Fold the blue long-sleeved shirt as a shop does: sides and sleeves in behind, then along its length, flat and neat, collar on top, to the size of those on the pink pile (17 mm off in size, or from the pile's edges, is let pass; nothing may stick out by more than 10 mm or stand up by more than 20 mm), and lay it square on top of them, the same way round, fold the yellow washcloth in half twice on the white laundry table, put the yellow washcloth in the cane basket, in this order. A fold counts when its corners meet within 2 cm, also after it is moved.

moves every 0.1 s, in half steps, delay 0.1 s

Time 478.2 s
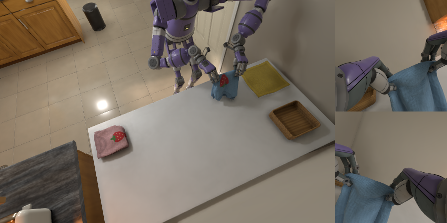C562 R553709419548574454521439423003t517538624i521557626m503554625r487549622e453717469 L584709428482575436479560577005t515465625i521445627m505446626r487453622e629646522

R480516546489496496500e465516534 L479516551488496497500e521556524
R480520543489496496500 L479518549488496497500e516562521
R482520539486494495500 L481520545485494497500e512562516
R483528541485494497500 L480528546485494497500e507570512
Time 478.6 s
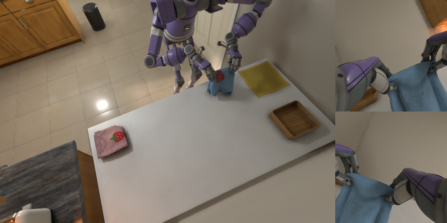C562 R548712428552569449522432430003t517538624i521557627m503554625r487549622e444720477 L580712438487569429479568570005t515465625i521444627m505446626r487453622e633659527

R483528541485494494500 L480528546485496497500e504570515
R483530538485494494500 L481530545486496495500e499572516
R485532537486496495500 L482532542486496495500e497570515
R485534534486496495500 L483534538485496497500e491570514
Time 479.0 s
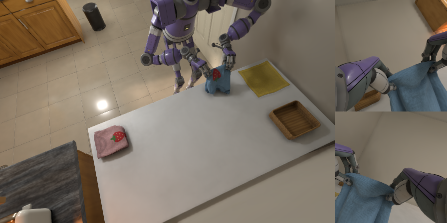C562 R545718437557561444522424439003t517538624i521557627m503554625r487548622e437723487 L576718448492562422479576562005t515464625i521444627m505445626r487453622e633674530

R486536531484496495500 L483536538484496495500e489570516
R486540528484496495500 L484540535484496495500i498527487e485568517
R487542530484498492500 L486544531484498495500e482566516
R488546527484498492500 L487546530482498493500
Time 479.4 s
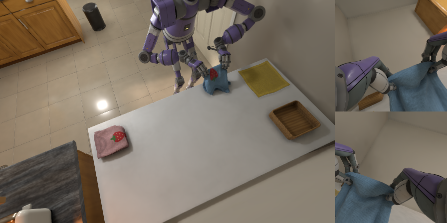C562 R542726444561551439520416449003t517538624i521558627m503554626r487548622e433725498 L572726456497552415480583551004t516464625i521444627m505445626r487453622e630689534

R489546526484498495500 L489546528482498493500
R491544522484498495500 L488544524484498495500e475552507
R493544518485498494500 L490544520486498495500e474552515
R494540515485498494500 L493542518486498495500
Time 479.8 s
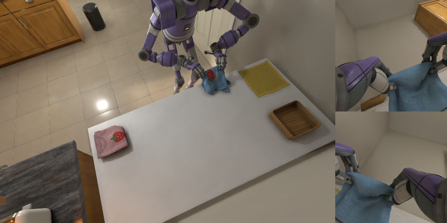C562 R540736449564541435517410460003t518539624i521558627m502554626r487548622e432726503 L570736461501541409483590540004t516464625i521444627m505445627r487453622e625701536

R495536514488498494500 L494540515489498496500
R496536511489500496500 L494536512489500496500
R494534509490500497500 L494534509491500494500e480530507
R496532508492500496500 L496532508492500496500e481532515
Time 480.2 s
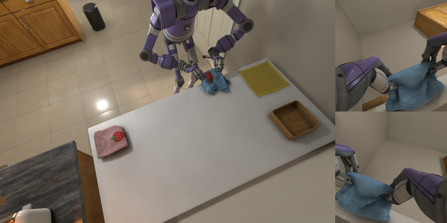C562 R538744451566533432514406468003t518539624i521558627m502554626r487548621e434727503 L569744464502533405487594532004t516464625i521443627m505445627r487453622e620708537

R499532508492500496500 L498532507492500496500
R498530507492500496500 L498530507492500496500
R498528504492500496500 L498528504493500498500
R498526501493500498500 L500528503493500498500
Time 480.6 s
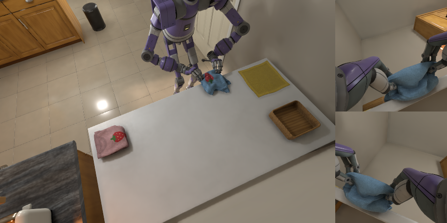C562 R538750453567526430511404474002t518539624i521558627m502554626r487548621e437729503 L568750466503527404489596526004t516463625i521443627m505445627r487453622e616714538

R498524501493500498500 L500524500493500498500
L500514500496498498500e488514507
R500506500
hold
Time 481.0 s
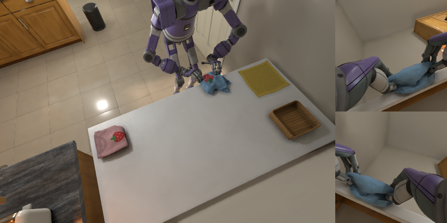C562 R538754453567522429509403478002t518539624i521558627m502555626r487548621e440730503 L568754466504523403491597522005t516463625i521443627m505444627r487452622e613717539

R502502499
hold
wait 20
L500502500e500502507
Le499512531
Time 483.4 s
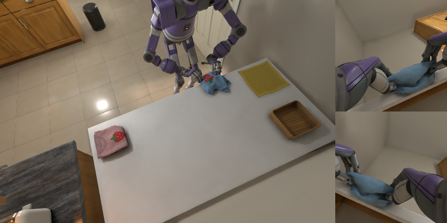C562 R538754453567523429509403478002t518539624i521559627m502555626r487548621e440730503 L568754466504523403491597522005t516463625i521443627m505444627r487452622e613717539

Le494520555
Le490522563
Le486522561
Le482522559
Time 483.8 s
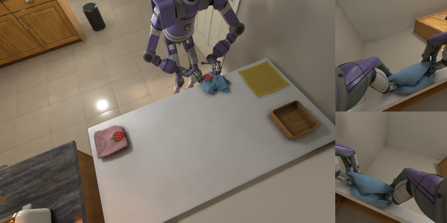C562 R538754453567523430509403478002t518539624i520559627m502555626r487548621e440730503 L568754466504523403491597522005t516463625i521443627m505444627r487452622e611721551

Le476522558
Le473520553
L502502499e468520554
Le464520552
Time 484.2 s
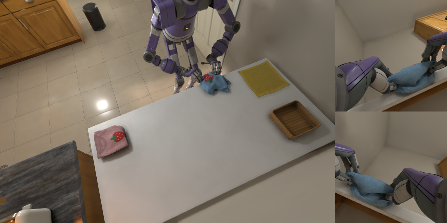C562 R538754453567523430509403478002t518539624i520559627m502555626r487548621e440730503 L568754466504523403491597522005t516463625i521443627m505444627r487452622e606726563

Le458520550
L502500499e457518546
Le452518542
Le449518539
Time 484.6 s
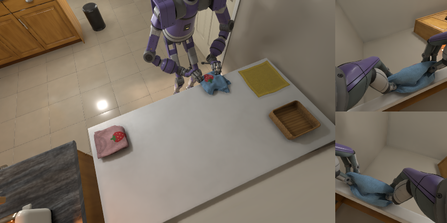C562 R538754453567523430509403478002t518539624i520559627m502555626r487548621e440730503 L568754466504523403491597522005t516463625i521443627m505444627r487452622e596730573

Le445516534
Le443514531
L502502499e441514528
Le440512523
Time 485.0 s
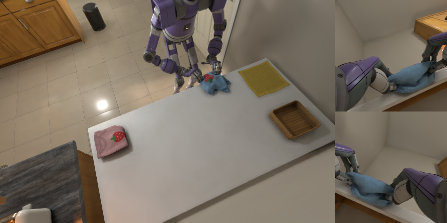C562 R538754454567523430509403478002t518539624i520559627m502555626r487548621e440730503 L568754466504523403491597522005t516463625i521443627m505444627r487452622e584733580

Le460506513
L502502499
hold
hold
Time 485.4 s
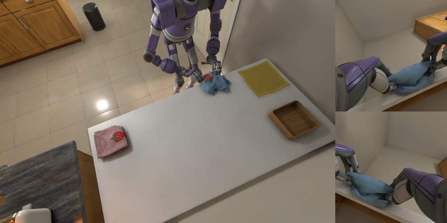C562 R538754453567523429509403478002t519539624i520559627m502554626r487548621e440730503 L568754466504523403491597522005t516463625i521443627m505444627r487452622e579734582

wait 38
L502500499
R502496499500502500500 L503496498
R502492499501504502500 L503492498503502500500
R503490500 L503490498504504502500
R501490502503504500500 L505488496
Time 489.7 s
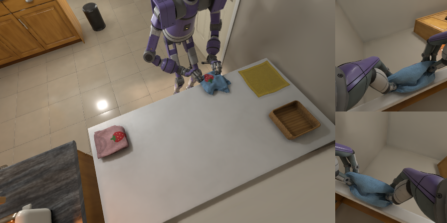C562 R538753453566524429510403477002t519539624i520559627m502554626r487548621e439730503 L568753466503524403491597524005t516463625i521443627m505444627r487452622e580733583

R501488502503504500500 L505486496503504500500
R503484500503504500500 L505482496503504500500
R503482500503504500500 L506480495501504502500
R504480502503506500500 L508480494502504503500
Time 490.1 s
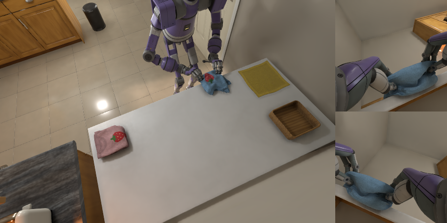C562 R538749454563526427509404474002t519539624i520559627m502554626r487548621e438730505 L569749465499526403491596526004t516463625i521443627m505444627r487452622e582732584

R504478502504508502500 L510478493504508502500
R508476504506510501500 L511476492506512501500
R514472505508518501500 L519472488508518501500
R518470507511524502500 L523468485511522502500
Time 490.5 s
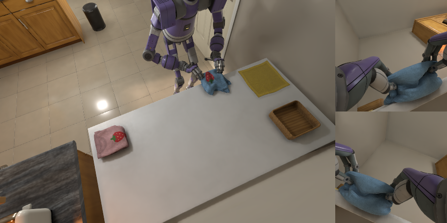C562 R539745454558529424508405470002t518539624i520559627m502554626r487548621e440731510 L571745464492530405491595531004t516463625i521443627m505444627r487453622e590730584

R524466509514526502500 L527466479514524502500
R527462509514526502500 L531462474512526503500
R526460508514526502500 L530460470512528503500
R525460506514526502500 L529458468514528502500
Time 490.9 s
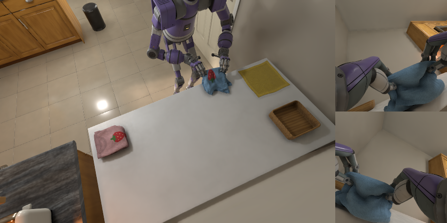C562 R544738456542538418503409459002t518539624i520559627m502555626r487548621e451736522 L576737459474538411497591541004t516464625i521443627m505445627r487453622e608721578

R518458501516524501500 L525458466517524499500
R513458498517520499500e560508532 L519458463519520498500
R514456489519518498500e559508508 L515456461519518498500
R517454479520518497500e564508489 L514454459520518497500
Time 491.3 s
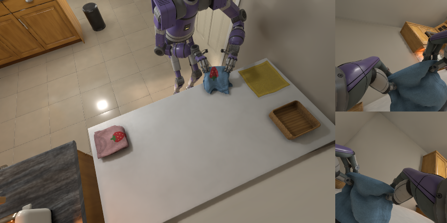C562 R547729455528549417495415448002t518539624i521558627m502555626r487548621e465739529 L580729452460550423505585552004t516464625i521444627m505445626r487453622e624708567

R518454474520516497500e571506478 L512452456522516496500
R517454472520516497500e574502471 L513452455520516497500
R515454471520514497500e571498464 L513454458520514497500
R514456472519510495500e566494458 L511454459519510495500e528410438
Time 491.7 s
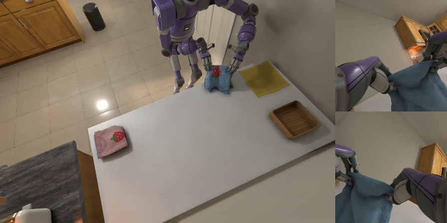C562 R551718449518563424485426435003t518539624i521558627m502555626r487548621e480739522 L583718441452563439515574565004t516464625i521444627m505445626r487453622e635689553

R509456468518506497500e552492443 L506454458519506495500e518420444
R504454462518502497500e541488426 L502452456519504495500e511418442
R500452454518500494500e536484415 L500450454519502495500e505410441
R498454454518500494500e531478411 L498452454518500497500e497404440
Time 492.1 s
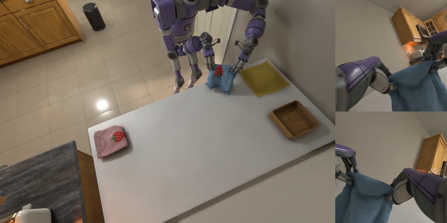C562 R552710442518571432482435427003t517539624i521558627m502554626r487548621e490737507 L584710434452571449519565573004t516464625i521444627m505446626r487453622e637671540

R495456454516500495500e529472415 L497454457516498495500e488402441
R496460455515500496500e525470428 L497458460516500495500e480404445
R497464460515500496500e520468434 L499462463515500496500e474414449
R498466464512498496500e514468439 L501466464512498496500e473428458
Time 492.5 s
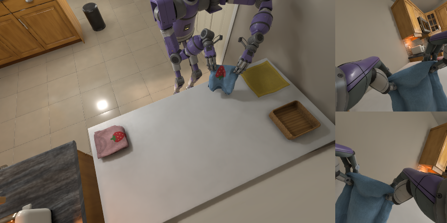C562 R552701433521578441480445419003t517539624i521558627m503554626r487548621e496730490 L584701425454578458520555581004t516464625i521444627m505446626r487453622e633651528

R499470466509498498500e506468442 L499470468509498496500e472442463
R500472467507498500500e502468443 L500472470508498497500e470448467
R500474470506498498500e500468447 L501472472508498497500e470452470
R498476471506498498500e504474462 L501476474508498497500e471460472
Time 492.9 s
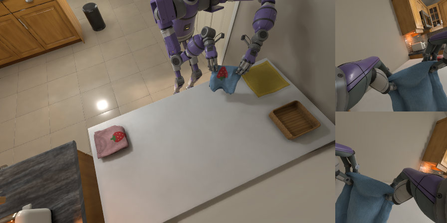C562 R552694426523582447480451415003t517539624i521558627m503554625r487548621e497723478 L584695418456582463520549585004t516464625i521444627m505446626r487453622e627640521

R499478473506498498500e509478476 L501476474509498498500
R501480474506498498500 L500480477507498500500
R499482476506498498500 L499482478506498498500
R500484480506498498500 L498486481506498498500
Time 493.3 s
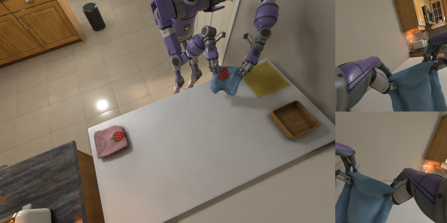C562 R552690420524584452481455413003t517539624i521558627m503554625r487548621e499719474 L584690413457584467519544588004t516465625i521445627m505446626r487453622e621633516

R499490488 L499490488
R499496496
hold
hold
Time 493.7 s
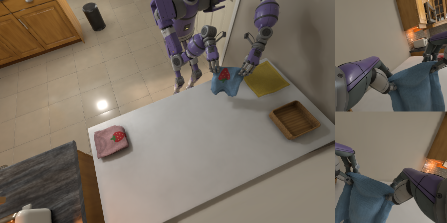C562 R552688418525585454481457411003t517539624i521558627m503554625r487548621e500718473 L584688410458585468519542589004t516465625i521445627m505446626r487453622e618631514

hold
L500500500
hold
hold
